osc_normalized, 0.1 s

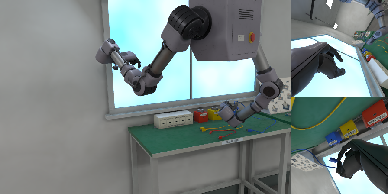R 224 -544 130, -17 -95 27, 88 -27 -38, 0, tips 15 39 109, 21 53 110, 5 45 63, -12 43 56, -28 40 51. L 555 20 413, 23 -68 -69, 45 70 -55, 11, tips 15 -28 125, 22 -65 126, 5 -43 74, -11 -40 66, -27 -37 60. Base. Camera -568 1005 555, 71 -67 -21, -69 -72 -4

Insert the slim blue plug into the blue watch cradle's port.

[-0.002, 0.001, -0.003, -0.054, 0.097, 0.045, 1.00, 0.000, 0.000, 0.000, 0.000, 0.000, 0.000, 0.000, 0.000, 0.000, 0.000, 0.000, 0.000, 0.000, 0.000, 0.000, 0.000, 0.000, 0.000, 0.000, 0.000, 0.000, 0.78, 0.000, 0.000, 0.000, 0.000, 0.000, 0.000, 0.000, 0.000, 0.000, 0.000, 0.000, 0.000, 0.000, 0.000, 0.000, 0.000, 0.000, 0.000]
